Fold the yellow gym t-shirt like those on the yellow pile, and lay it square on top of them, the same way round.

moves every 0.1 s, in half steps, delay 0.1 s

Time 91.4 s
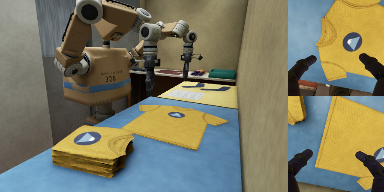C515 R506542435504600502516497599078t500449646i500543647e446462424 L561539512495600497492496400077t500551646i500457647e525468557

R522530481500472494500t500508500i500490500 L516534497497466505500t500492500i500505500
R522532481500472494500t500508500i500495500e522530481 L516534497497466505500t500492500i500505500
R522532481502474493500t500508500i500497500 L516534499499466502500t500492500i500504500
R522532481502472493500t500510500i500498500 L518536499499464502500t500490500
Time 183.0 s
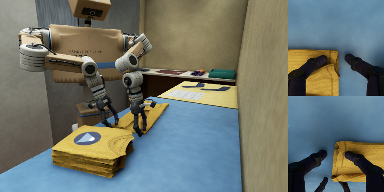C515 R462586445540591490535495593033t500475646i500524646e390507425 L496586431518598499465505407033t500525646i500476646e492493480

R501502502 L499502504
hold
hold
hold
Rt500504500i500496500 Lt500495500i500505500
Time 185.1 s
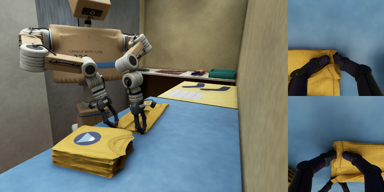C515 R462587445540591490535495593010t500493646i500520646e390508425 L496586431518598499465506407005t500502646i500480646e492493480

Rt500505500 Lt500476482i500540478
R499502502t500501499i500500501 L501502504t500474481i500541475
Rt500512493i500482494
Rt500522486i500466484 Li500540476
Rt500528480i500458474
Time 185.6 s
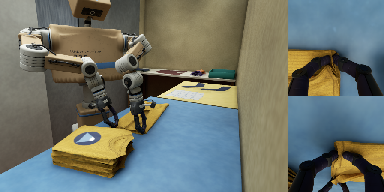C515 R462587445540591490535495593001t500499644i500516645e390508425 L496587431518598499465505407000t500500644i500484645e492493480

Rt500525482i500461475 L501502504
Ri500461476
hold
R501502502
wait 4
L501504504
hold
L499502504
hold
hold
hold
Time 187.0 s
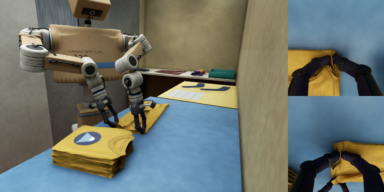C515 R462587445540591490535495593000t500500644i500517645e390508425 L496587431518598499465506407000t500500644i500484644e492493480

R501496502 L501494504
R501490502 L501486504
R501480504 L502472506
R499468504t500523485i500463479 L500458508
R500458506t500518489i500471485 L500448508498500501500
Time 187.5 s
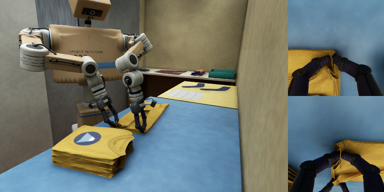C515 R462584445540591490535495593000t500500644i500516645e391506424 L496583431518598499464505407000t500500644i500484645e494489480

R499454504t500512493i500479491 L500444508496500501500
R499452504498500501500t500510495i500482493 L503444510492500502500
R499452504 L503448510487500506500
R502452506496500501500e515452502 L502450508483500507500
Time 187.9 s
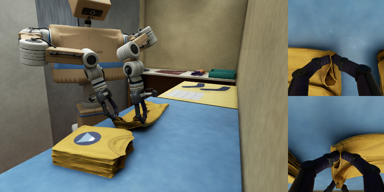C515 R462575446540591489535495593000t500499644i500516645e392500424 L497573432517598494464501407000t500500644i500484645e503480483

R501454504494500502500e518442505 L500452508481500508500
R499456504494500502500t500511494e516438506 L500456508481500508500
R499456502494500502500e514438506 L500456508481500508500
R499456504494500502500e514442511 L500458506483500507500
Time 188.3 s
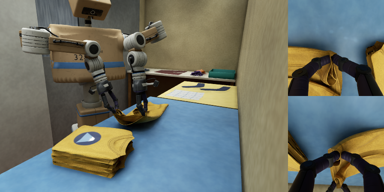C515 R463566446539591486536499593000t500500644i500516645e396487425 L497563433512598481465486407000t500500644i500484644e515474490

R499456502494500502500e510442512 L500458506483500507500
R499456502494500502500e510450514 L499458504483500507500
R497460505494500502500e506454513 L500462506481500508500
R499456504494500502500e504450513 L500458506481500508500
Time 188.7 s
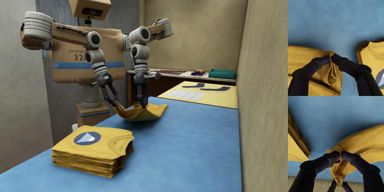C515 R463558447538591482536503593000t500500644i500516645e398476428 L497555434507595469466473410000t500500644i500484644e523470497

R499458502494500502500e505454515 L500458506481500506500
R499456502494500502500e503452518 L500458506479500506500
R499458502494500502500e502450520 L500458506479500508500
R499456502494500502500e499454519 L500458506479500508500
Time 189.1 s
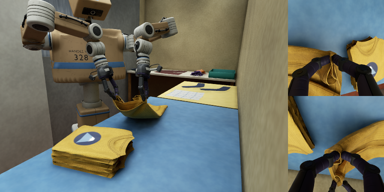C515 R463549447537590479535508593000t500499644i500516645e399465432 L498547434502590456468459415000t500500644i500484644e531468505

R499456504494500502500e498464515 L500458506479500508500
R497458503494500502500e497462518 L499460504479500508500
R497456503494500500500e497454524 L499460504478500509500
R499456502494500500500e497458524 L497460505478502509500
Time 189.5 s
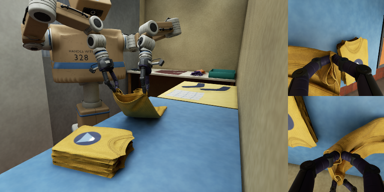C515 R463541447536590475535512593000t500499644i500516645e399456436 L498538435497582443471445422000t500500644i500484644e537468514

R499458502494500502500 L498462507479502508500
R497464503494500502500 L499466504483500505500
R496468501494500502500e495474518 L499470502485500505500
R496476501e495474518 L497478503488500503500
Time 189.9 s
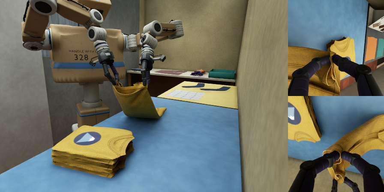C515 R463533448535589471535516592000t500499644i500516645e398450441 L498531436493573432473433431000t500500644i500484644e541469521

R498484501498500501500e496480514 L497484503493500504500
R498490501e498490507 L496492501496500501500
L496496501498500501500
hold
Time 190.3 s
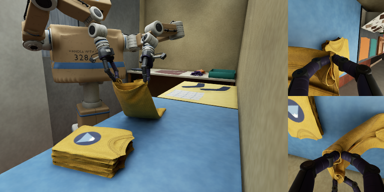C515 R463530448535589470535518592000t500499644i500516645e397447443 L498529436491569429475429434000t500500644i500484644e542469523

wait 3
R494498502 L496498499
R494498500
hold
hold
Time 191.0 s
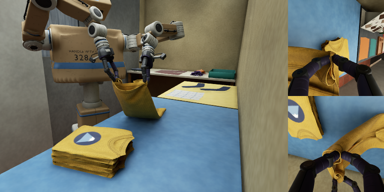C515 R463530447535589470535518592000t500499644i500516645e397447443 L498529436491569428475429434000t500500644i500484644e542470523

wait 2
R494498495 L494496493
R490498488 L492496486
R485496479 L489496476
R481496472 L486496469
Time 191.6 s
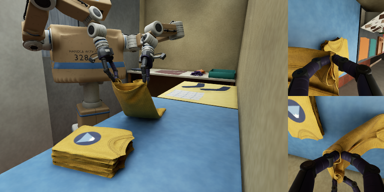C515 R462530446535589470535518592000t500499644i500516645e395447441 L497529434491569429475429434000t500500644i500484644e541469520

R478496463 L482494460
R474496455 L479494452
R473496452 L478492448
R474496454 L481492449
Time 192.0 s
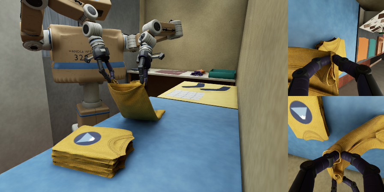C515 R458530437535589470535517592000t500499644i500516645e389448435 L494528424491570429475429434000t500500644i500484644e536469512

R477494459499500498500 L482494455
R482494468 L485496465
R485496477 L488496474
R490498486 L491494484
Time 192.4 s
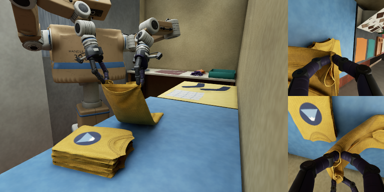C515 R454530429536588470535517592000t500499644i500516645e383448431 L491528415491570429475429434000t500500644i500484644e532470506

R494496493
hold
hold
R499498502
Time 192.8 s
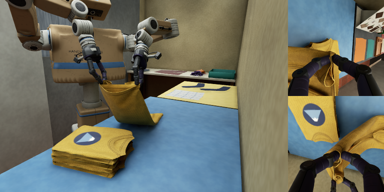C515 R453529427536588470535517592000t500499644i500516645e382449430 L490527414491569429475429434000t500500644i500484644e531469505

L498498501
hold
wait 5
B495505500
B487514500
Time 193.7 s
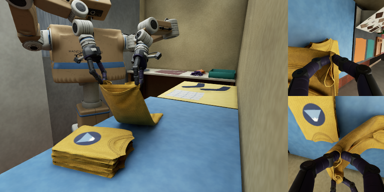C515 R453530428536588470535517592000t500499644i500516645e382449431 L491528414491570429475429434000t500500644i500484644e531470506

B479524499
B472532499
L502496508500500500500 B466538500
B463541500
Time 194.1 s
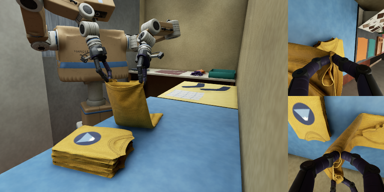C515 R459529444536588470535517592000t500499644i500516645e388448447 L496527430491569429475429434000t500500644i500484644e537469521

B462543500
B466538499
B470533499
B478524500
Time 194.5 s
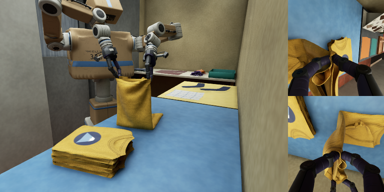C515 R467529464535588469535518592000t500499644i500516645e395449466 L504527450491569429475429434000t500500644i500484644e544469541

B486516500
hold
hold
hold
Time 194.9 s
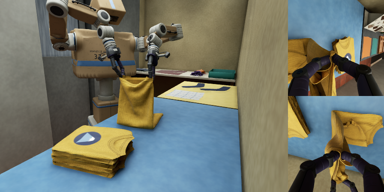C515 R468530468535588470535517592000t500499644i500516645e396449471 L505528454491570429475429434000t500500644i500484644e546469545

hold
hold
R497496505 L497496505
hold
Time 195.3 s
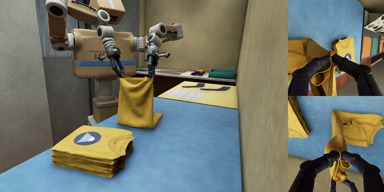C515 R468529469536588470535517592000t500499644i500516645e397449472 L505528455491570429474429434000t500500644i500484644e546469546

R498498499
hold
hold
hold
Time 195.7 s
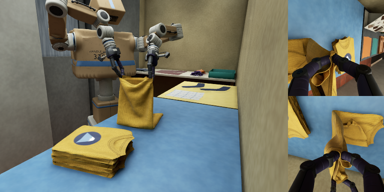C515 R468530468536588470535517592000t500499644i500516645e397449471 L505528454491570429474429434000t500500644i500484644e546469546

hold
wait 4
R500502506 L502500506
R503506510 L503506512502500499500
R507512517502500499500 L510512518
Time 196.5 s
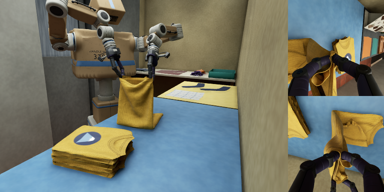C515 R468530469536588470535517592000t500499644i500516645e398449472 L506528455491570429474430434000t500500644i500484644e547470546

R510516520503500497500 L513518523504500499500
R514522525503500497500 L515524529506500498500
R517526530503500497500 L516530533506500498500
R518530532 L518534534506500498500
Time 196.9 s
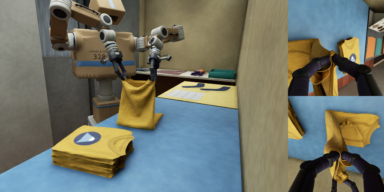C515 R472535474537589472536515592000t500499644i500516645e402452472 L509534461492572431474432431000t500500644i500484644e550472549

R517532530503500497500 L518534534506502498500
R515532529503500497500 L518532532508502498500
R513532530503498497500 L515534531508500498500
R513534530503498497500 L513534530506500498500
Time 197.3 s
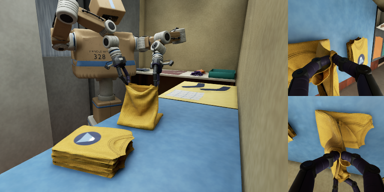C515 R476543480538589474536512593000t500499644i500516645e408457473 L513542467492576435472436429000t500500644i500484644e553475553

R512534528504500499500 L513536530506500498500
R510536528504500499500 L512538528508500498500
R510536526503500497500 L512536526508500498500
R509536524 L509536524508502500500
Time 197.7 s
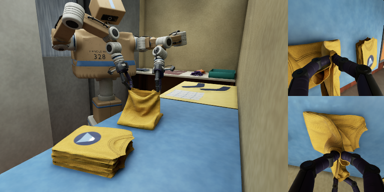C515 R479551485539589476536509593000t500499644i500516645e414463474 L517550473493579438472439426000t500500644i500484644e556479556

R509536524501500498500e524526510 L507538525510502499500
R510538526501500498500e524526512 L509538524510500497500
R507538525501500496500 L509538524508500498500
R507540525 L509538522508502498500
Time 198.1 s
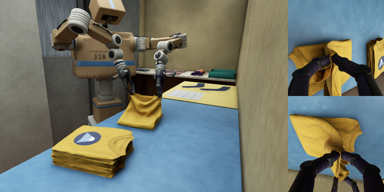C515 R482559490541588477536508593000t500499644i500516645e419468477 L519559478494582444471445422000t500500644i500484644e557483557

R507540523501498498500 L506538521510502499500
R507540523 L506540521510502499500e501514498
R507542523501500498500 L506540519508500500500e498514499
R507544523e515546508 L506542519508500498500
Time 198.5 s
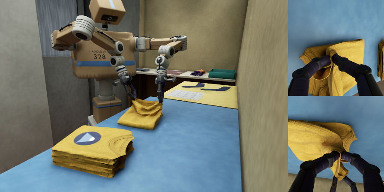C515 R484568495542588478535507593000t500499644i500516645e423476479 L521568482493586449469450419000t500500644i500484644e557486557

R506542521501500498500e510560499 L505540517508502498500
R503538518e505558496 L503536516508502498500
R500532515501500498500e499552498 L502530514508500498500
R500522513e500536500 L500520508506500498500
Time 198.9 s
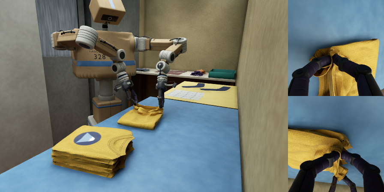C515 R485577499543588478536506593000t500499644i500516645e425487479 L523576485494589454468455417000t500500644i500484644e557489557

R500514508499500498500e500526500 L500514506
R499506504e501512504
L499500502
hold
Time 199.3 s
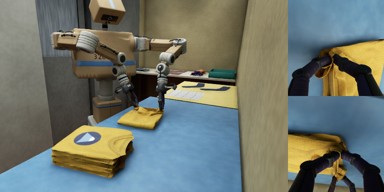C515 R486579500544587478536506593000t500499644i500516645e425490480 L523578486494589455468456416000t500500644i500484644e557490556

hold
hold
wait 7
R499498502 L499498502498500501500
R500500506501500498500 L500500506494500502500
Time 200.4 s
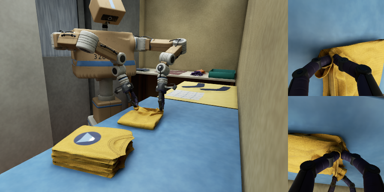C515 R486579500544587478536506593000t500499644i500516645e425490480 L523578486494589455468456416000t500500644i500484644e557490557

R499504511503500495500 L502502512491500505500
R500506513502500493500e491526490 L502504514487500506500
R499504511503500495500e488530489 L502504512488500503500
R500504508503498495500e489524493 L500500508492500502500
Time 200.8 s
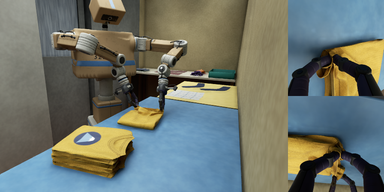C515 R486581502547586480536503593000t500499644i500516645e424494479 L524579488492585448470449420000t500500644i500484644e560493563

Re494508493 L499498504496500501500
hold
hold
R496496501
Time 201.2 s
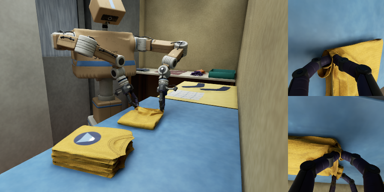C515 R486581502548586481535502594000t500499644i500516645e423495478 L524580489491584447470447421000t500500644i500484644e560494565

Lt500475482i500539477
R498496501500502500500t500503497i500488495 Lt500485489i500529485
R498498501t500487501i500499499 Lt500507498i500509497
Rt500477502i500507501 Lt500523502i500493502
Rt500476502i500510502 Lt500524502i500488503
Rt500485501 L498496501504500499500t500520502i500485503
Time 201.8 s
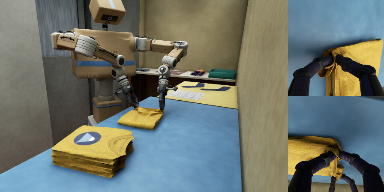C515 R487581502548586480536502593017t500484646i500518645e424495478 L524580489491584447470447421012t500514645i500485645e560494565

R497496503502500501500t500495500 L499496502509500495500t500507500i500493501
R499496504504500501500 L499494502511500495500
R500494506506500498500 L497494505511500495500t500498500
R500494508506500498500 L500494506512500497500t500498500i500504499
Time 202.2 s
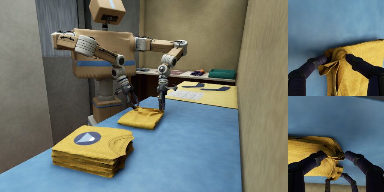C515 R487581503547586482536500593033t500475646i500524646e423495478 L524579489493587452469452418035t500526646i500475647e559492561

R500496508506500498500 L500494508513500496500t500495499i500510498
R500496508 L500494508513500494500t500493498i500513497
R501496510506500498500 L498494509511500495500t500501501i500497501
R502496514508500500500 L502496512513500494500
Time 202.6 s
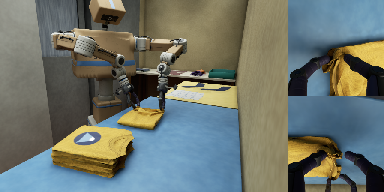C515 R487580504548586485536496593033t500475646i500524646e423496477 L525579491496591460467461414020t500520645i500484645e557489557

R503498516508500500500 L503498516515498494500t500504501
R503498518508500498500 L503496518515498494500t500502500
R504498522510500497500 L504496520515500494500
R504496520510500497500 L503498518514500492500
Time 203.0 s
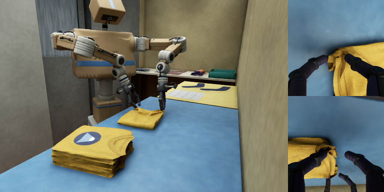C515 R489581508549587490536490593033t500475646i500524646e422497477 L526579494500595469466471411033t500525646i500476647e555487554

R502496514510500497500 L502496514514500492500
R501492510508500498500 L501490510511500495500
R500484508506498500500 L500484508509500495500
R500472506 L500474506507500496500
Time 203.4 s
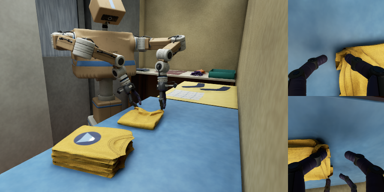C515 R490580511550586496536484592033t500475646i500524646e421497476 L527578497504597477465480408033t500525646i500476647e553484550

R499464504502500501500 L499462504505500494500
R499454504504500499500 L497454503505500496500
R497452503504500499500 L496452501505498496500
R496468501 L496468501
